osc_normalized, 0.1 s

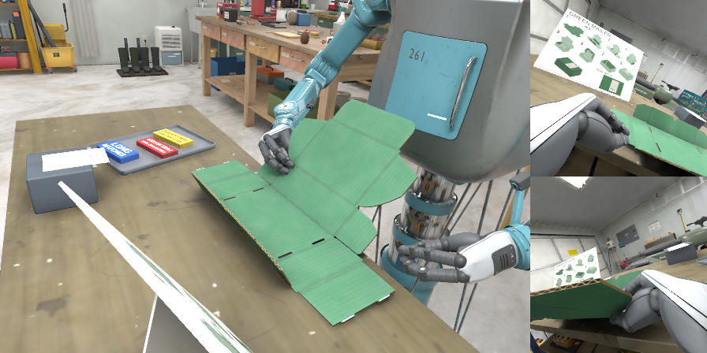R 398 -88 55, 5 93 -36, 98 2 19, 0, tips 10 38 124, 20 46 123, 6 57 127. L 391 240 53, 42 -82 -38, -89 -46 0, 0, tips 14 -40 124, 22 -48 125, 4 -49 125. Base. Camera 816 515 404, -45 -76 -46, -87 48 6

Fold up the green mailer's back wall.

[0.030, 0.000, 0.007, 0.009, 0.130, -0.013, 1.00, 0.009, 0.002, -0.002, 0.000, 0.000, 0.000, 0.000, 0.000, 0.000, 0.000, 0.000, 0.000, 0.000, 0.000, 0.000, 1.00, 0.000, 0.000, 0.000, 0.001, -0.006, 0.000, 0.000, 0.000, 0.000, 0.000, 0.000, 0.000]
